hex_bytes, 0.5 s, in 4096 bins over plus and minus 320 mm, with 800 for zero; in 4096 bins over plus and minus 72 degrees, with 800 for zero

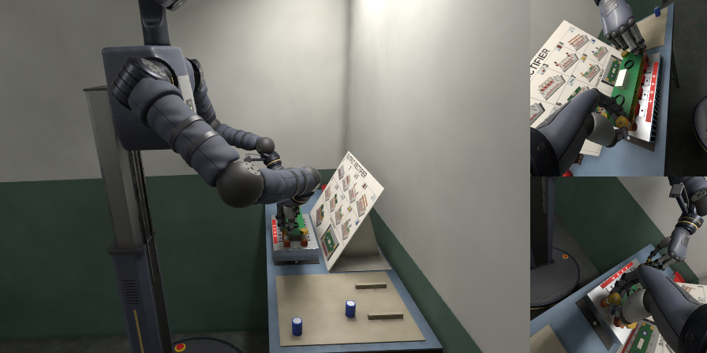R 48 519 1004, 0 100 -1, -41 1 91, 17, tips 14 30 124, 24 63 126, 6 62 125, -10 40 59, -21 40 53. L 45 518 1220, 0 100 1, -65 -1 76, 17, tips 15 -30 124, 24 -62 126, 6 -62 125, -10 -40 59, -21 -40 54. Base. Camera 1475, -1 32 95, 100 4 0

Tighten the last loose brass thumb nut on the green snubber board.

80580B804804806D76F998008008008007F87FC8008008007FA8097F37FD8097F57F280A805803801D4EFAE8008008008018077FF8008008007FD7F77F07FD7FA7F1800800800
